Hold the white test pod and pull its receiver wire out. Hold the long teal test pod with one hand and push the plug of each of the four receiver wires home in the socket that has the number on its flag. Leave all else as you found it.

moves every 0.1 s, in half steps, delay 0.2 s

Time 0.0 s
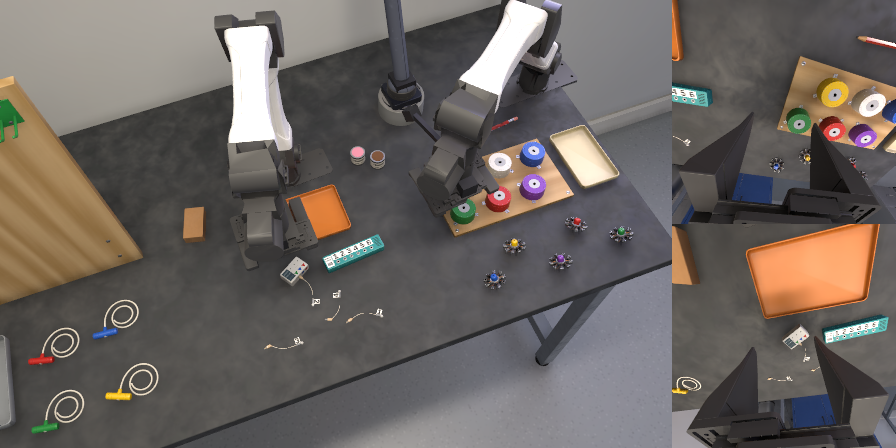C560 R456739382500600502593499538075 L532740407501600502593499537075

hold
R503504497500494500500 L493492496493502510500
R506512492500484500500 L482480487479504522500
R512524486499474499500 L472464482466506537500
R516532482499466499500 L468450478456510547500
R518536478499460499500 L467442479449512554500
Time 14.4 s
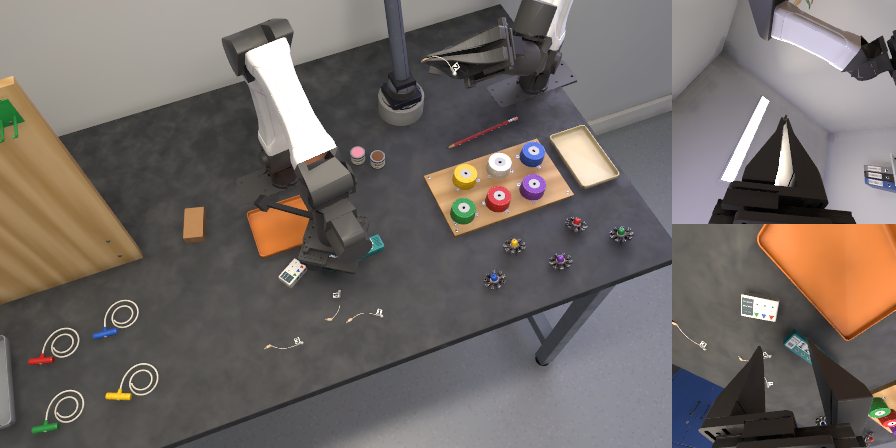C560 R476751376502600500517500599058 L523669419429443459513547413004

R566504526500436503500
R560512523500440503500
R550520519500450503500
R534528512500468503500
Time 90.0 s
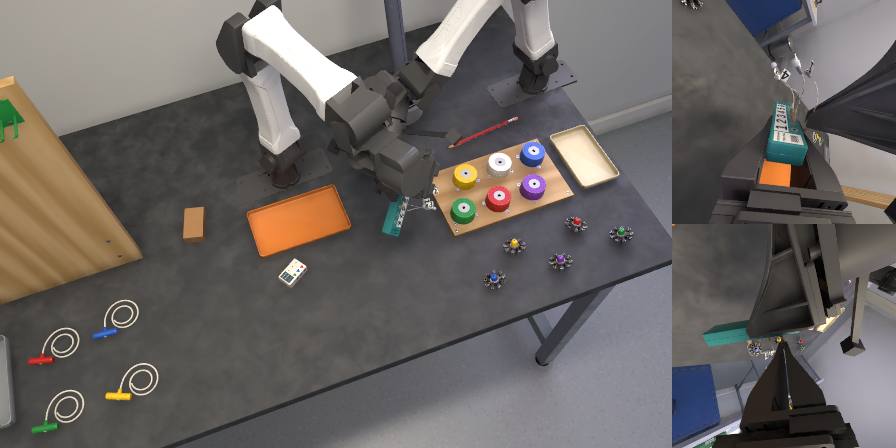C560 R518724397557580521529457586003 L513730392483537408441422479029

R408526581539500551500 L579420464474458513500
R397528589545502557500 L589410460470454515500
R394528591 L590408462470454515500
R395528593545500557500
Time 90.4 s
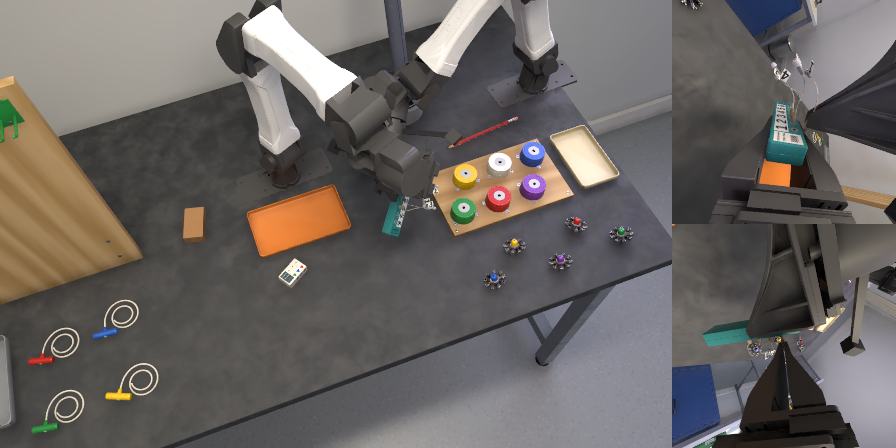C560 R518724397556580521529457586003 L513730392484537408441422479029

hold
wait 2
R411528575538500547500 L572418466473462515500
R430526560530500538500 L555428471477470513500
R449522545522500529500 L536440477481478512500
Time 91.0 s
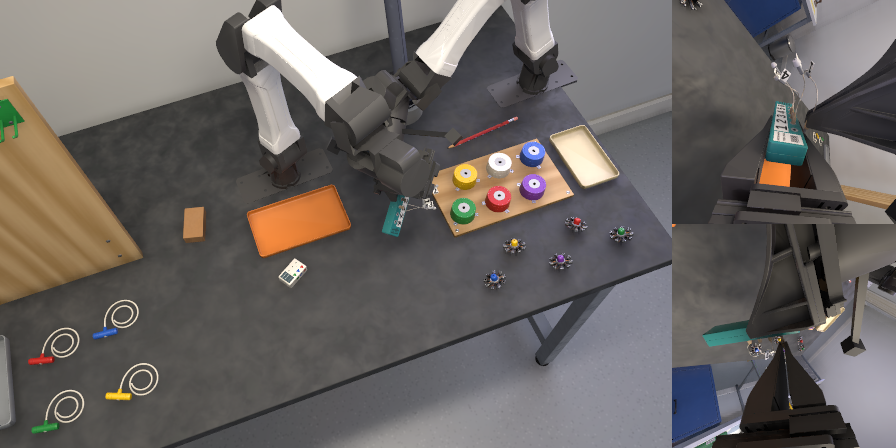C560 R518724397556580521529457585003 L513731392484537408441422479029

R468518527515500519500 L519452485485486511500
R485512511507500510500 L503464492490492510500
R500504500501498501500 L492472497493498510500
R506500492500500500500 L490476498494500508500
R515494489
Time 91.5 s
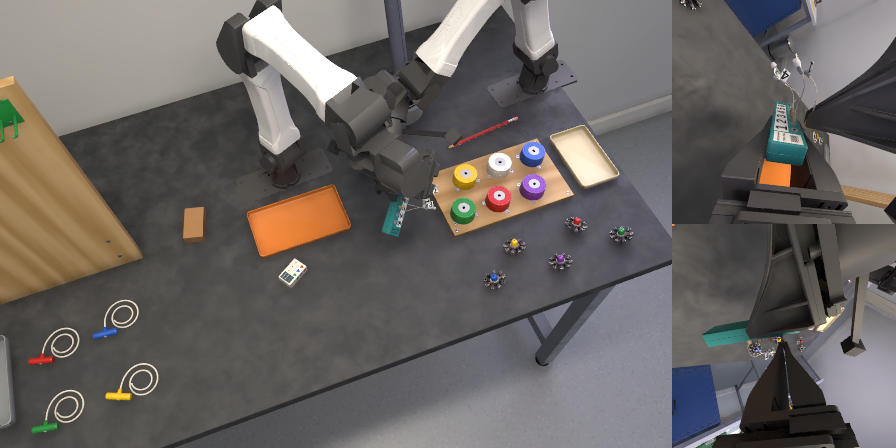C560 R519724397557579521528457586003 L512730392483537409441422480029

R515490489 L496478496
hold
hold
hold
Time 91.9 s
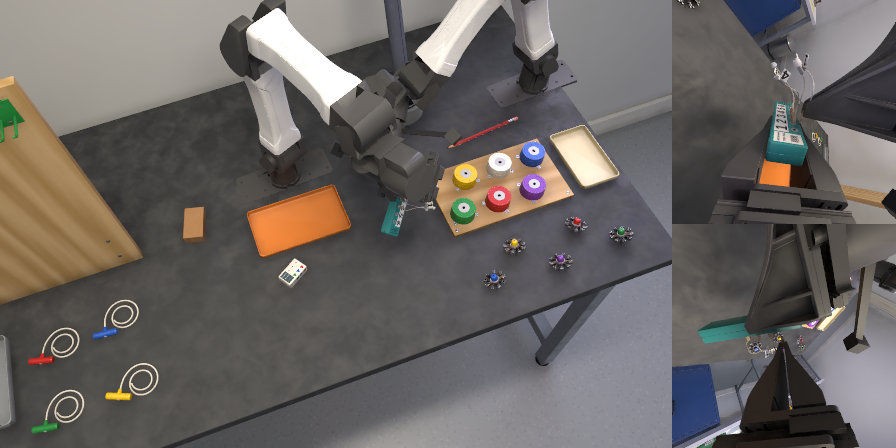C560 R521724395557579521528457586003 L511730393482536409441422480029

hold
hold
hold
hold
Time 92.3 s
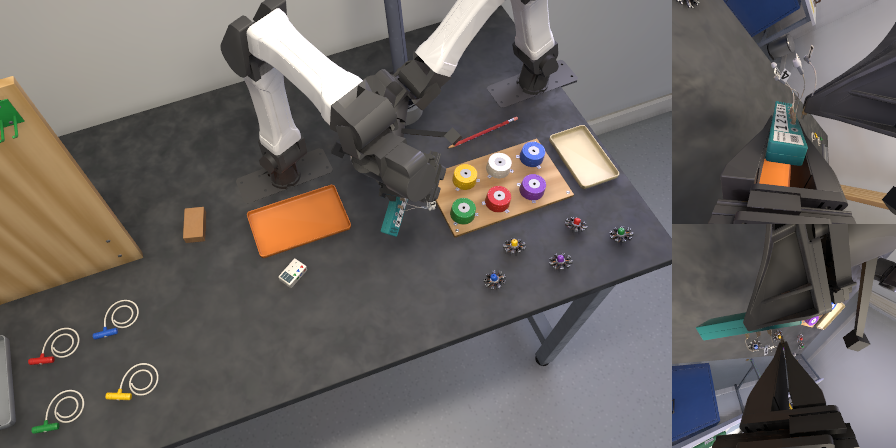C560 R521723394558579521528457586003 L511730393482536409441421480029

hold
R498504504505500506500
R497508508510500510500
R495512510512502513500
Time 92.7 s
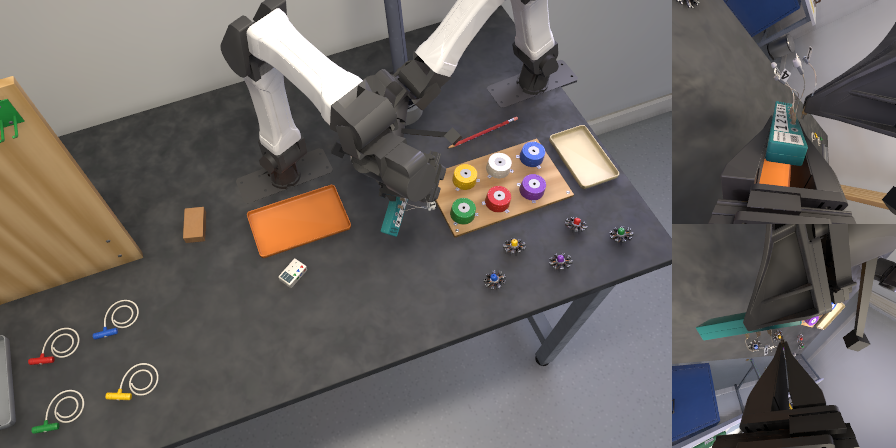C560 R521723394558579521528457586003 L511730393482536409441421480029

R495512510512502513500
R497508506
hold
R500500500501500501500
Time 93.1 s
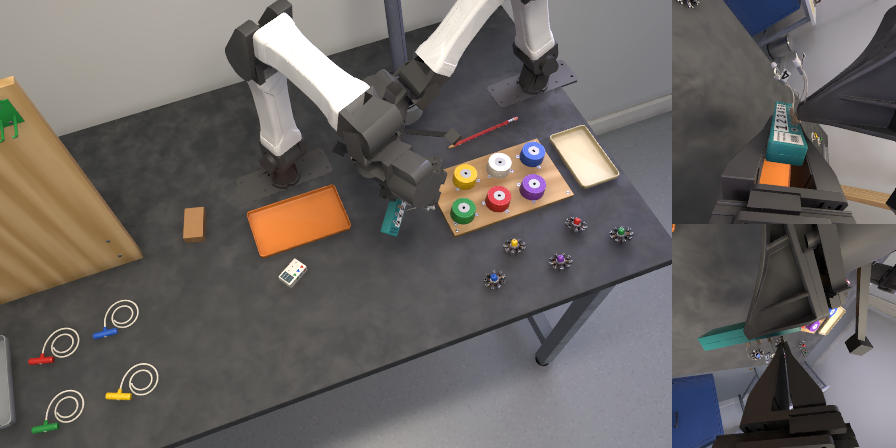C560 R520725396552581526532453582003 L511730393482536409441421480029

hold
hold
hold
hold
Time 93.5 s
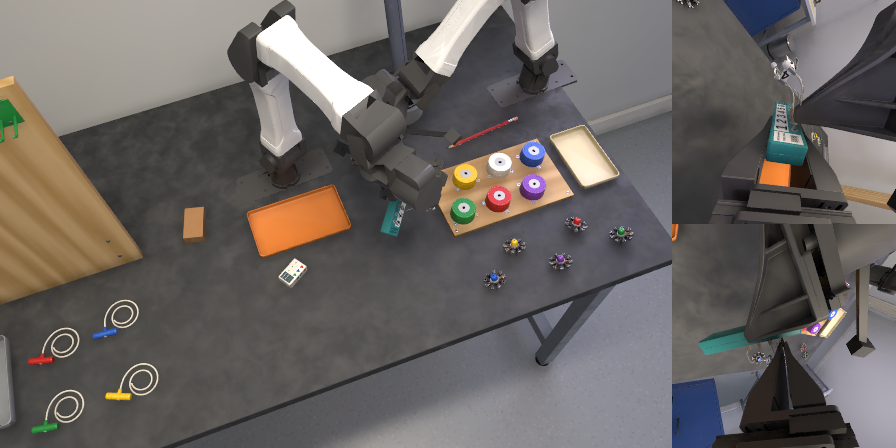C560 R520726396551581527533452582003 L511730393482536409441421480029

hold
R496500501 L499480496
R491502505501502501500 L502476493494496505500
R485506511503500506500 L504474493493494507500
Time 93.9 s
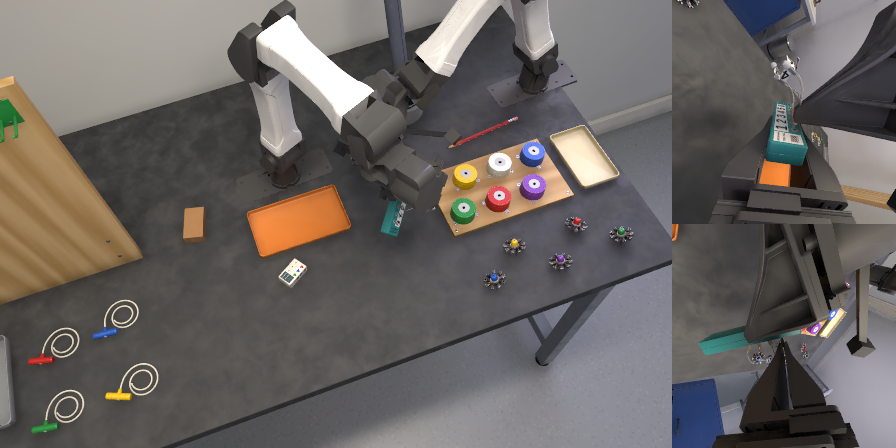C560 R520726396551581527532452582003 L511730393482536409441421480029

R478508518507500510500 L513470491490490507500
R464512529512500519500 L525460485488484508500
R451516541518500525500 L537450479484478509500
R432518550523502533500 L552442473481472509500
